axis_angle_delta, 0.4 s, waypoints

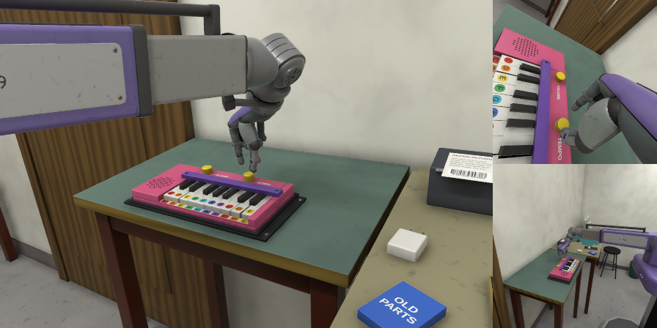R 670 -126 933, 0 -1 -100, 59 81 -1, 15, tips 15 24 122, 15 71 123, 7 36 87, -9 31 78, -18 32 70. Base. Camera 31 -453 1214, 83 42 -37, 43 -90 -7

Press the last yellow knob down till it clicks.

position: 0.9 1.5 -0.6; rotation: 0.38 0.92 -0.09 0.1; gripper: 1.4; thumb: 0.0 0.0 0.0; index: 0.0 0.1 0.1; middle: 0.0 0.0 0.0; ring: 0.0 -0.1 -0.1; little: 0.0 0.0 0.1
base: 0.0 0.0 0.0
